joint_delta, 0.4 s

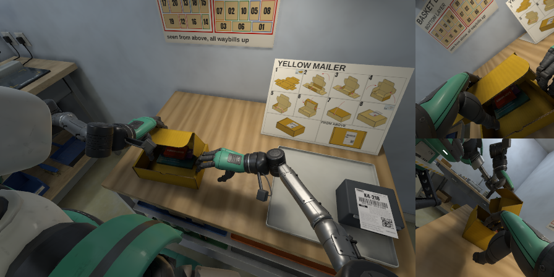R joints 67 73 -77 102 155 -62 -102, 411 -166 841, -5 58 -81, -9 81 58, 71, tips 15 4 125, 21 89 125, 4 92 125, -13 90 122, -28 91 109. L joints 89 27 -79 135 34 -113 93, 416 9 946, 23 3 -97, -97 -5 -23, 96, tips 16 9 124, 21 -104 125, 3 -102 125, -12 -101 122, -28 -98 106. Torso joints 189. Base. Camera 102 -327 1392, 61 30 -73, 35 -93 -9

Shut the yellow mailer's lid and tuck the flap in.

R504493491499475509516485t500500500i500499500m500484500r500500500l500501500 L552490556459670489532498t499500500i500501500m500500500r500498500l500497499 B500500500
